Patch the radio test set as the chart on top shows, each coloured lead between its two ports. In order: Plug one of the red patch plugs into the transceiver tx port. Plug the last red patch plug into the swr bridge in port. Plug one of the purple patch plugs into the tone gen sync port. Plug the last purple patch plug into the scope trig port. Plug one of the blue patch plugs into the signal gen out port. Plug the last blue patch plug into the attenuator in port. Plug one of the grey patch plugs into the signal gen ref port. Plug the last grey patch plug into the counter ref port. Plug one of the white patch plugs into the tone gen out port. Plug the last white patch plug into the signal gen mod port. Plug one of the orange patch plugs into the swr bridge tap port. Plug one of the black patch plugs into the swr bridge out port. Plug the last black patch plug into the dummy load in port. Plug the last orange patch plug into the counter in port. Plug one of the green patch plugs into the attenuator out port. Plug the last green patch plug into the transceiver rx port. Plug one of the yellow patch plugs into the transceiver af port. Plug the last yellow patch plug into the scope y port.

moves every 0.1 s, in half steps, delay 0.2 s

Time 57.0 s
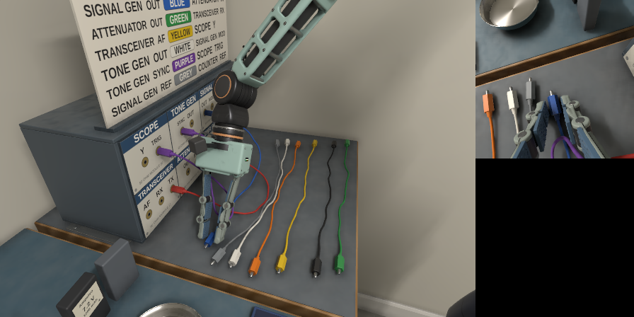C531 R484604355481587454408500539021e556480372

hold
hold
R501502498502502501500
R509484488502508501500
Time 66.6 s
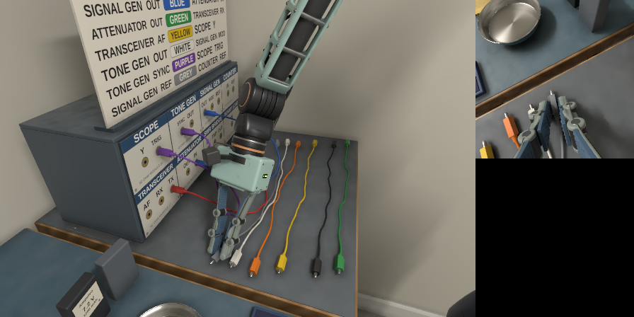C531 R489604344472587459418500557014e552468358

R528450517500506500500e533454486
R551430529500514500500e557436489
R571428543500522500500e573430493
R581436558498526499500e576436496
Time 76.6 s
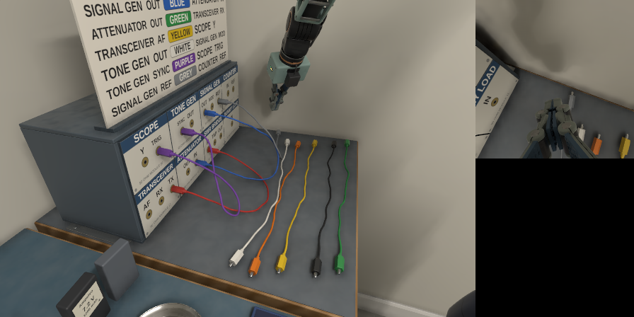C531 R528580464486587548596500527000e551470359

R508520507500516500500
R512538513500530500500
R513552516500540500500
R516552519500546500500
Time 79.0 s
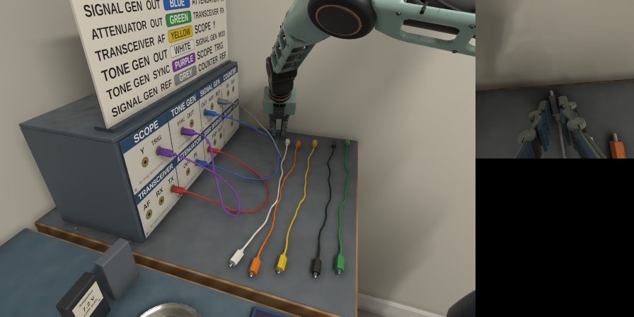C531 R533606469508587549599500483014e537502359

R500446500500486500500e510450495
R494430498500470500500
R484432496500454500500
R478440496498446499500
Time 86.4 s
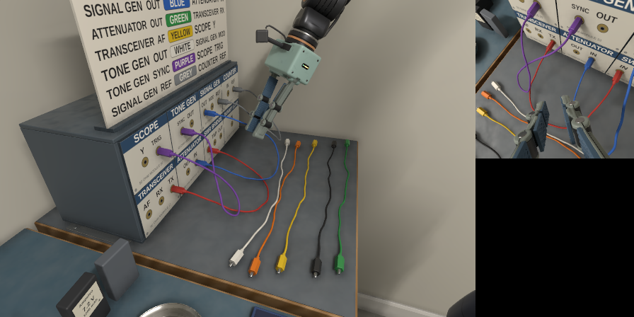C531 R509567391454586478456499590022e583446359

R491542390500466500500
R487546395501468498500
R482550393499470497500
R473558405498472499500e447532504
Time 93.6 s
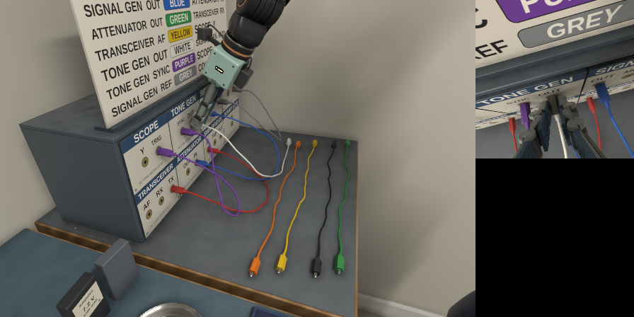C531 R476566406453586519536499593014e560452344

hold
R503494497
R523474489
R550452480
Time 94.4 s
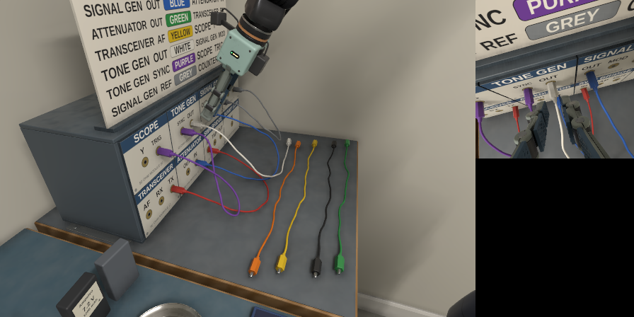C531 R486557402452586519536499593022e569443339

R599488549498546499500
R588512573498552499500
R574530587498554499500
R571540592499556497500
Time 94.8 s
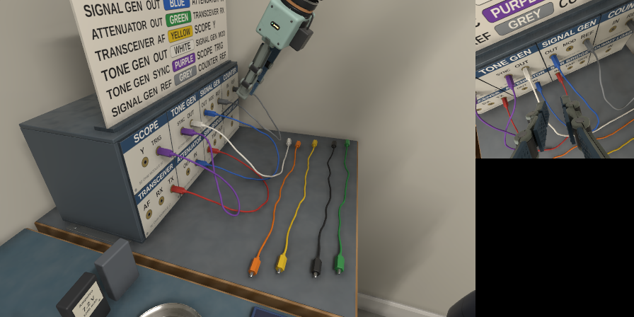C531 R507547405458586529556499583022e581435330

R565544594501558498500e425538513
R558548592500558500500e413550515
R553556588500558500500
R552566585500558500500
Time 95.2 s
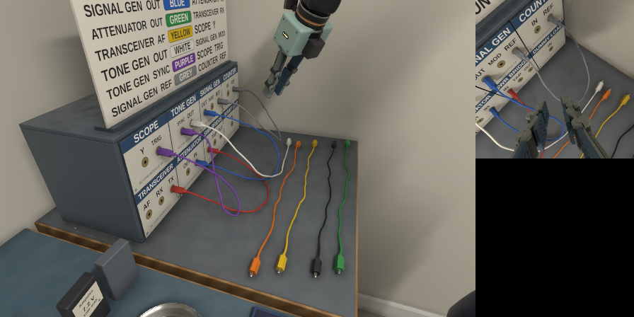C531 R523555425474587543585500553022e572440333

R544580576503554499500
R540592566503552499500
R529602549502548501500
R518602537502544501500
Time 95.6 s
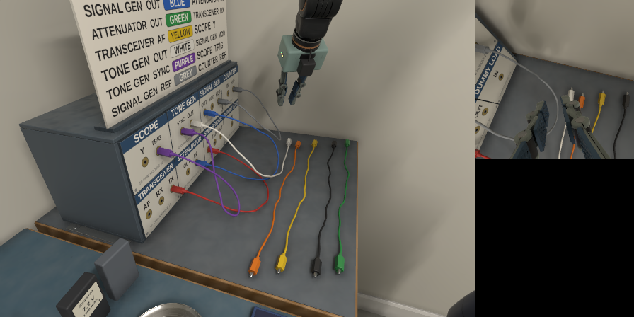C531 R534570443494587549599500513022e552456339

R506584519502532501500
R500562506502520501500
R502532501
R503510499500502500500
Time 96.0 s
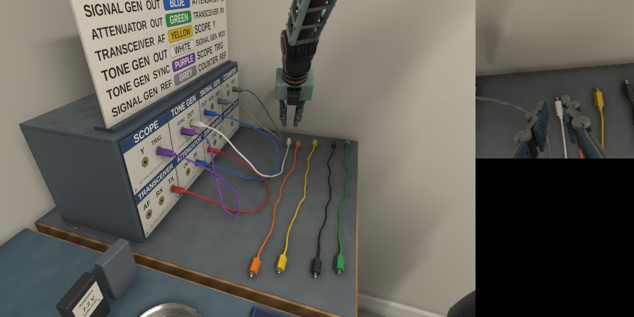C531 R538590452510587549598500481022e537480345

hold
hold
R496528500500498500500
R495552502
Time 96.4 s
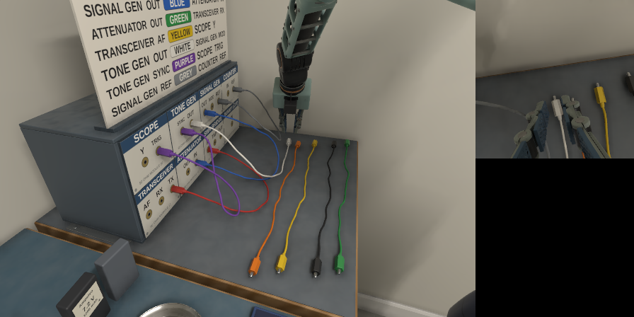C531 R539594452512586549597500477022e535484345

R497554503500498500500
R498542499499498502478
R501522498
R500508500
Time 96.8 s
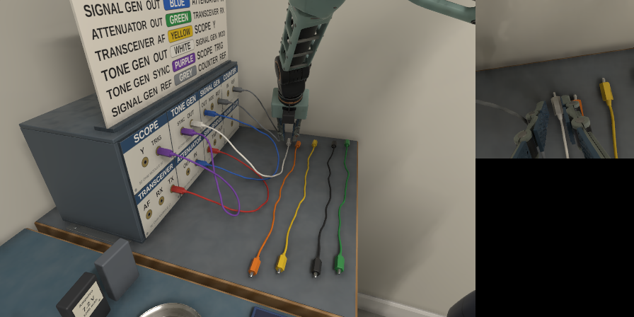C531 R538603452511587549598500478022e534489348

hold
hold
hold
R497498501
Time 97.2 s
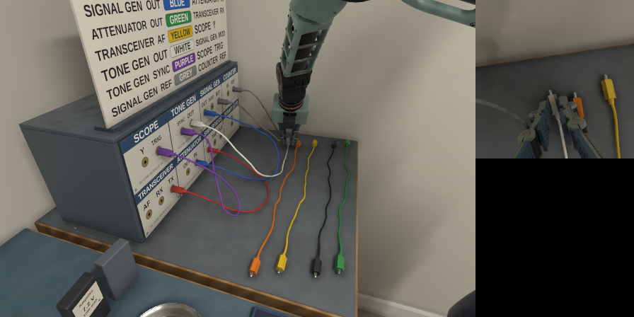C531 R538605452510587549598500478015e535490349

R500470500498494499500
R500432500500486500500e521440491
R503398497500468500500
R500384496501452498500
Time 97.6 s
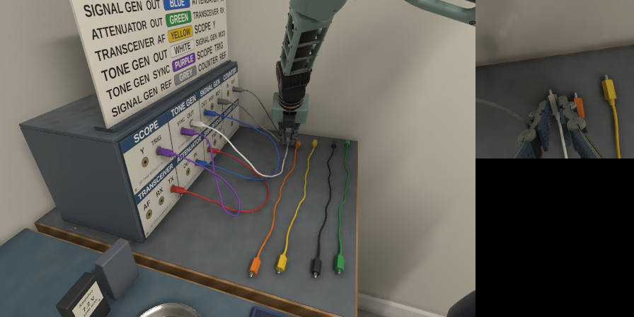C531 R538603452510587549598500480014e536487349

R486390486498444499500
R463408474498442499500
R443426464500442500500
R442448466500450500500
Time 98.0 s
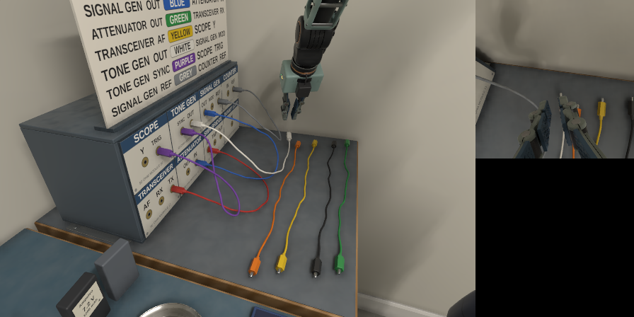C531 R536580450494587550599500512012e552462350

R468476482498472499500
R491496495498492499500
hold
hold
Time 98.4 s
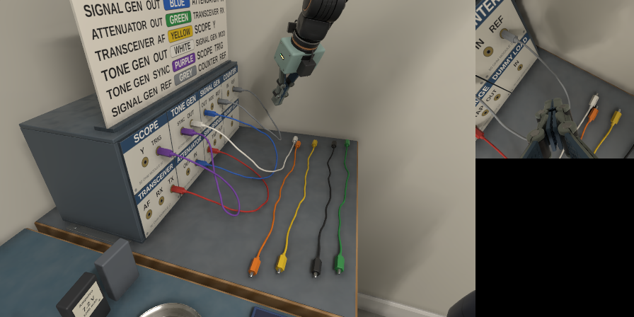C531 R527568444478587545589500545000e566450350

R519510511500514500522
R540524525500528500500
R550536533500540500500
R555542535500548500500
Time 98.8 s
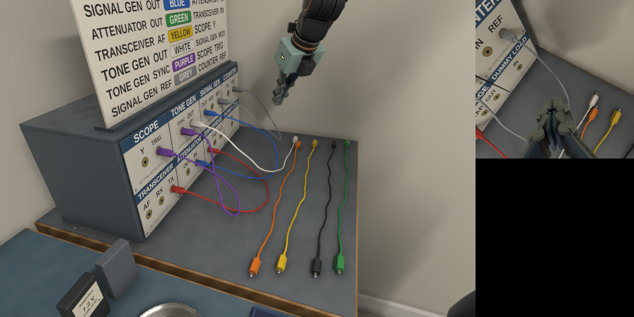C531 R528569445479587545591500541000e565451350

R548548531500552500500
R539554527502552501500
R527562520502548501500
R517566513501544498500
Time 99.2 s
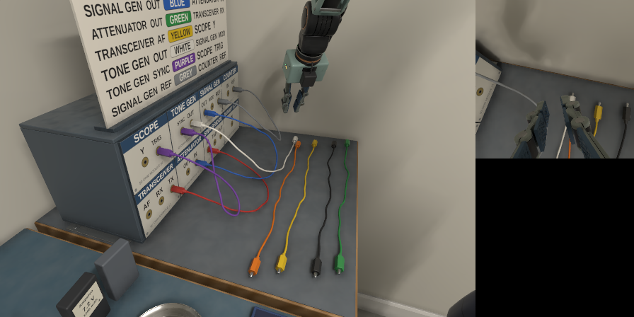C531 R539578452496587549600500508022e552462350

R510562508501538498500
R503548503502526501500
R502526501502514501500
R500508500
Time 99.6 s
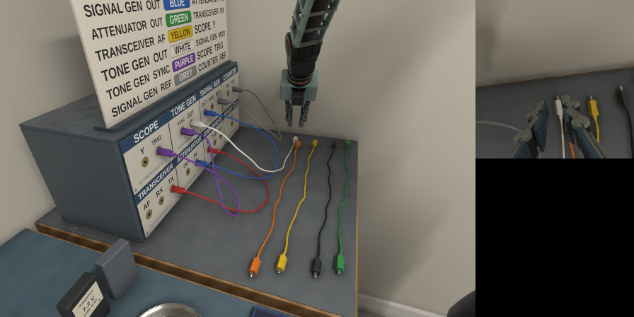C531 R544592455513587548597499475022e538482348

hold
hold
R505512510
R506522519
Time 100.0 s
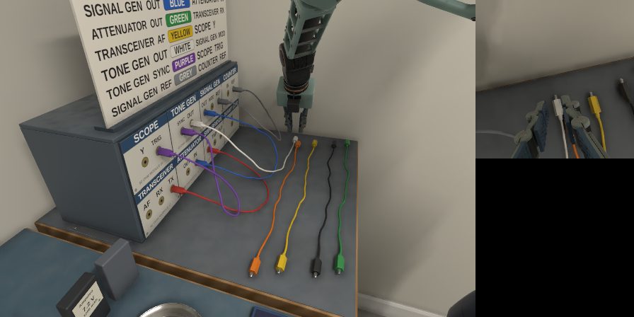C531 R544595456516586548595500469022e535487348

R506530519
R501532513
R500534504
R499532497499500502500
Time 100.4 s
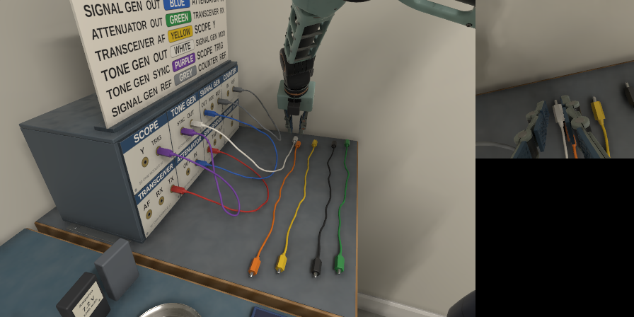C531 R545599459516587548595500469022e536490352

R495520485
R494508476e490502481
R493504478e490502481
Re496500492
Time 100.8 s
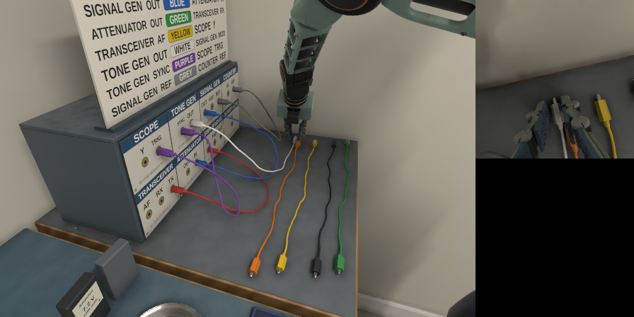C531 R545605458515587548595500469022e536494353

hold
R500504500498500499478
hold
hold
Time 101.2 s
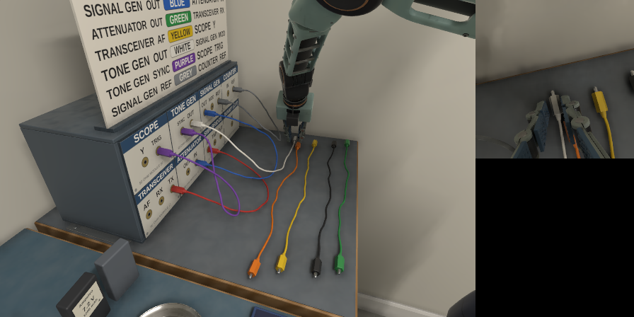C531 R544605456515587548595500469022e534494351

R498504499
hold
hold
hold
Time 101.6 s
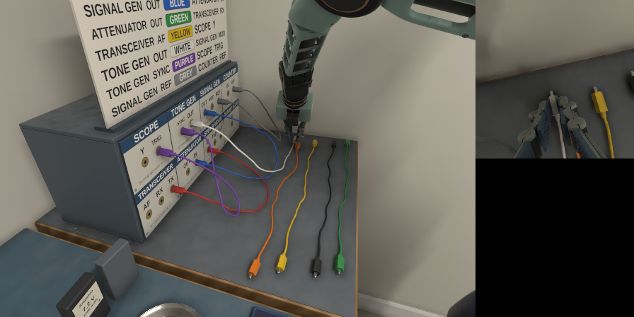C531 R544605456516587547595500469015e534494351

hold
R498498499
R501470498500496500500
R504434500500488500500
R506402500500472500500
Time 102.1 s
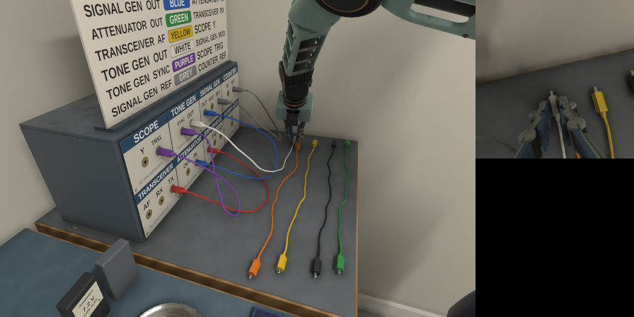C531 R544605456515587547595500469014e534494351

R503390499500458500500
R485394488500448500500
R465410474498446499500
R447426465501446498500
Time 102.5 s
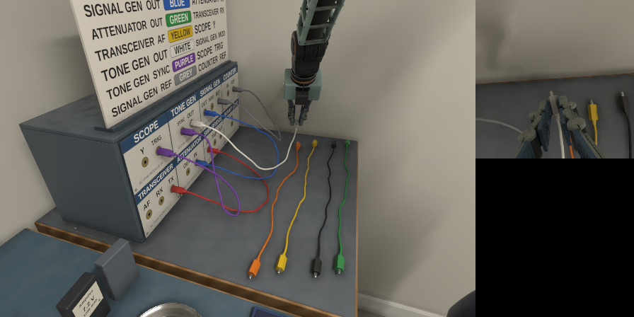C531 R544587456505586550599500489014e544473350

R438444460500446500500
R430456457500444500500
R429462457500444500500
R423468455500444500500
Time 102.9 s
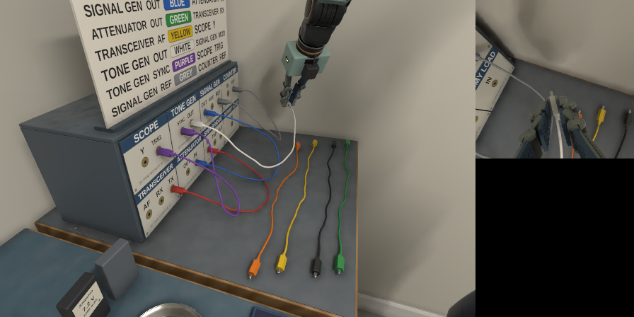C531 R534570448485586548595500530014e562453349

R421472454499444502500
R417474452499446502500e529492515
R414478456499446502500
R411498463500448500500
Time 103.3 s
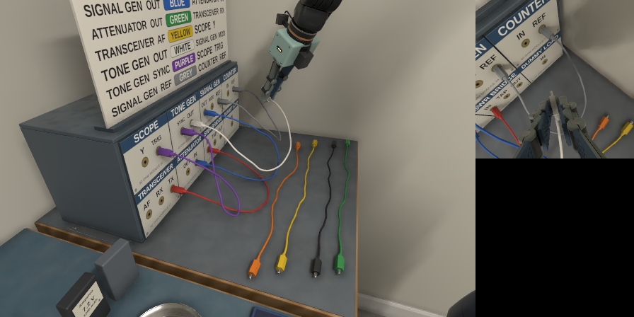C531 R517562438467586538575499566014e573446352

R415520477500452500500
R433534497499468502500
R456532509499482502500
R480520508499492502500
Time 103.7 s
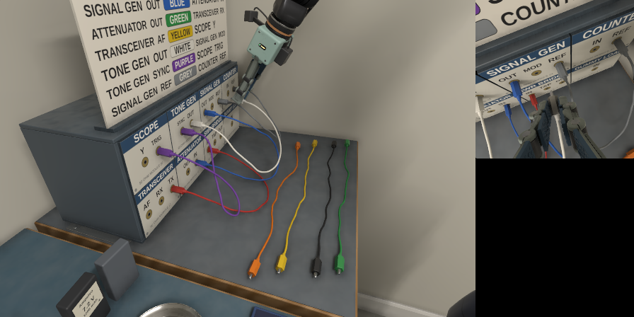C531 R499561430455586523544499590014e574449357

R495508502
hold
hold
hold
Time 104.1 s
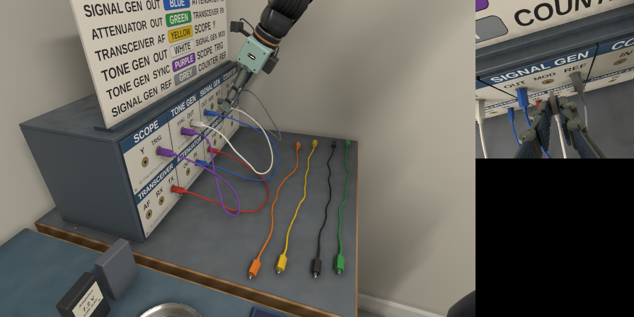C531 R492566432452586518536500593014e572455363

R490500503
R481500506501500498500
R478500507
R483500506
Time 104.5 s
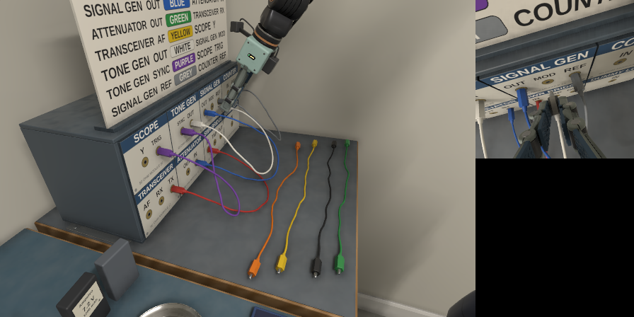C531 R492566432452586518536501593014e571455363

R485498507
R480500508501500503500
R474500512
R472500513504500506500
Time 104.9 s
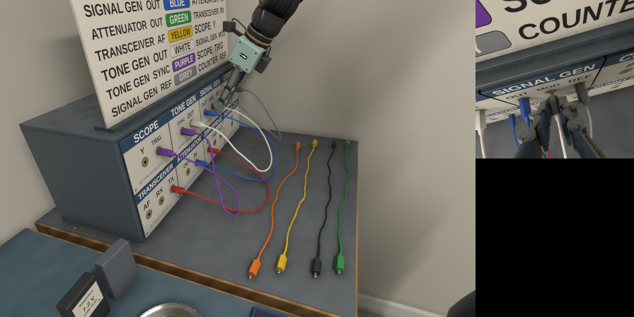C531 R488566433453586518536500593014e568457363

R467500515
R465498515505502508500
R470498512
R474498512
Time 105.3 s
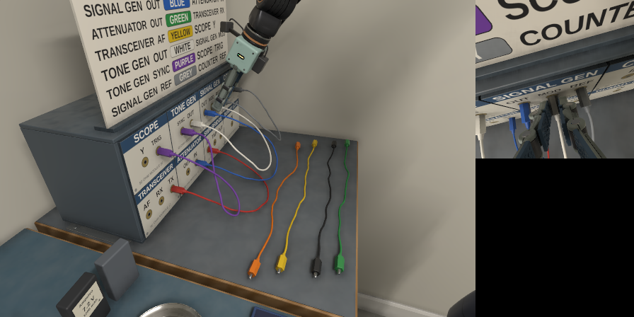C531 R486566434452586518536500593014e567459364

R486498508503500503500
R502498501500500500500
R504498500
hold
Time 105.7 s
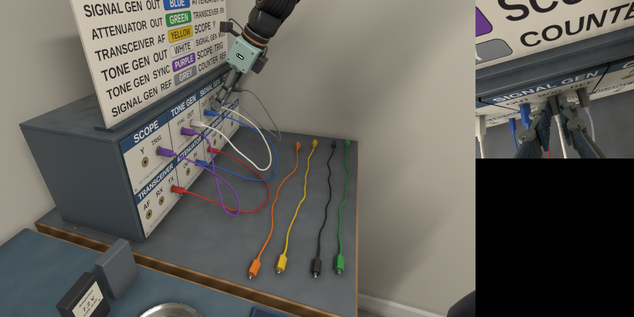C531 R486566434452586518536500593014e567459363

hold
R503498499500500500510
R503498499500500500508
hold
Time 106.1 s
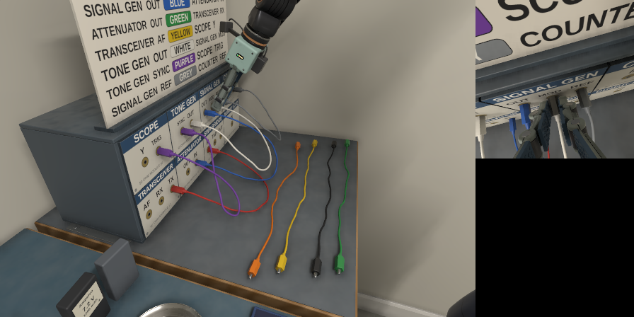C531 R486566433452586518536500593014e567458363

R500500500
R503498499
R520480492
R542456484
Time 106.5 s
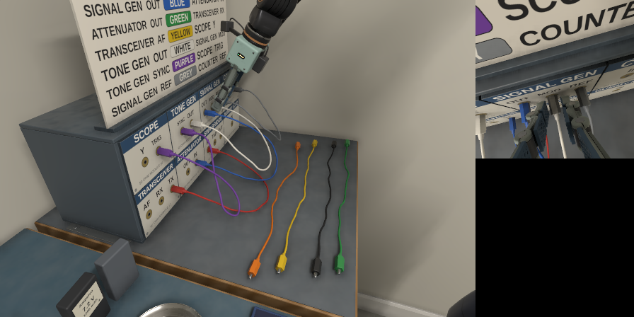C531 R487566433452586518536500593022e568458363

R565436475
R581428470499504497500
R591436474499518497500
R598452483498534499500
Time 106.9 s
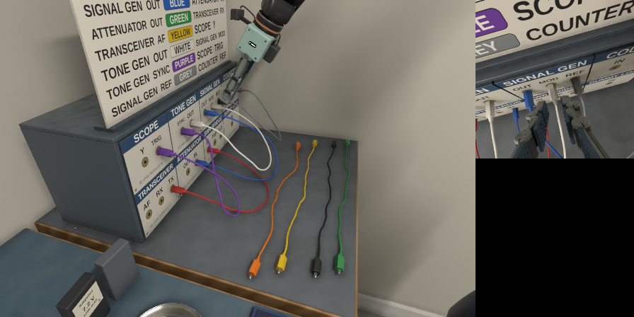C531 R495557430452586519536500593022e575450358

R606480496498548499500
R607508510498554499500
R601530522498556499500
R592540528499556497500
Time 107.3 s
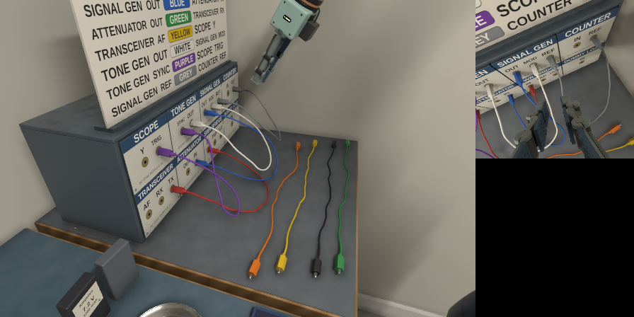C531 R516547427458586529556500583022e585438345

R583548530499556497500e455512488
R574554531501556498500
R567566533501556498500
R556576533501556498500
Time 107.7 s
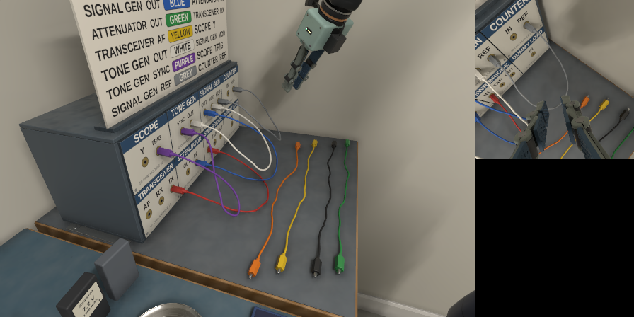C531 R536555432473586542585500553022e583437341

R534584534500556500500
R520596533500556500500
R500604530501552498500
R483598524501546498500
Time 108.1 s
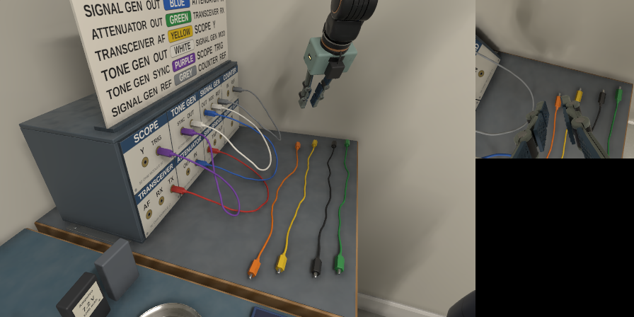C531 R548570439493587549599500514022e565447343

R477582517500536500500
R477558511502522501500
R488528504502510501500
R496508499500504500500
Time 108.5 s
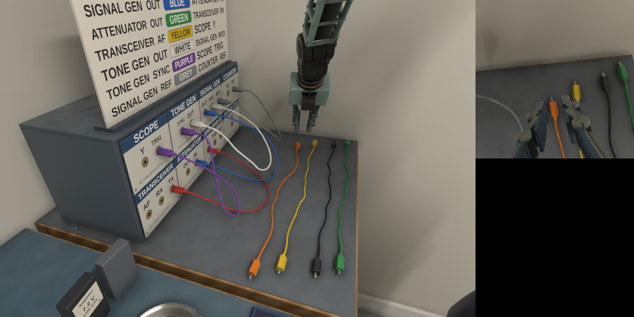C531 R546591445511587548598499479022e540473344

hold
R500500500
R499504502
R499526502500498500500
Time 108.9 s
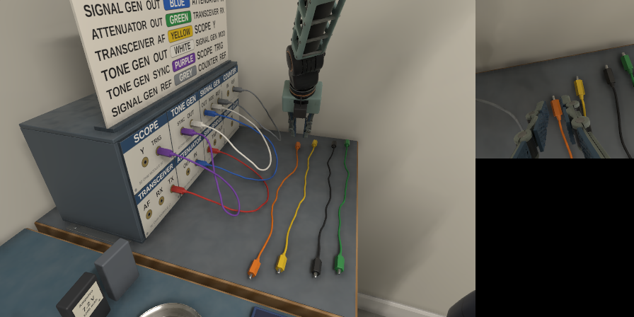C531 R545595445514587548597499474022e537479343

R497550501501496503500
R497552501501496503500
R499540502500498500477
R498520499
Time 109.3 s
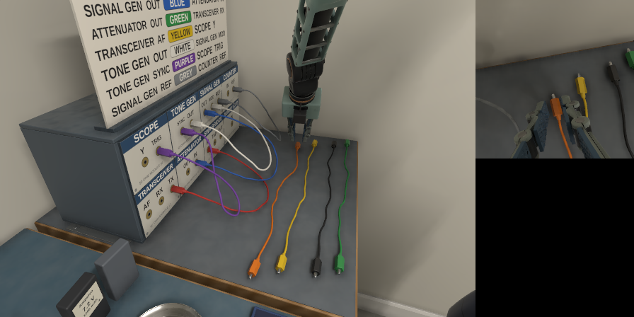C531 R545600445512587548597500475022e537481346

hold
R500506500
hold
hold
